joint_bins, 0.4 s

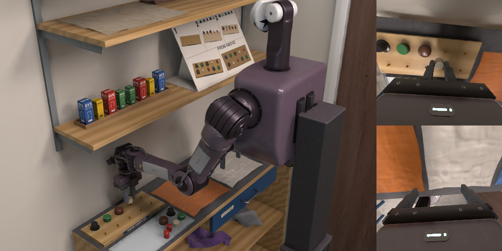R joints -7 -8 20 104 -45 -97 24, 392 -265 922, 0 0 -100, 0 -100 0, 110. L joints 24 -1 -4 61 -6 -86 10, 570 187 893, -1 0 -100, 0 -100 0, 24. Torso joints 916. Base. Camera -575 1154 1966, 58 -68 -45, -76 -64 -1

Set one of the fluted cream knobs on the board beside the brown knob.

128 128 128 129 128 128 128 255 147 124 122 91 132 146 130 1 128 128 128 128
